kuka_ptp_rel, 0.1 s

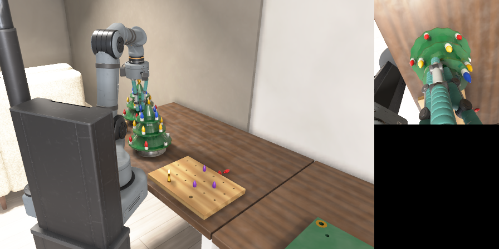R joints -33 26 4 98 -28 93 -112, 479 126 197, 1 0 -100, 100 3 1, 17. Torso joints 663. Base. Camera -592 -503 664, 85 32 -41, 36 -93 1

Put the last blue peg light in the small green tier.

PTP_REL {A1 -0.05, A2 0.10, A3 0.11, A4 0.42, A5 0.28, A6 -0.68, A7 0.24}
GRIP(13.3)
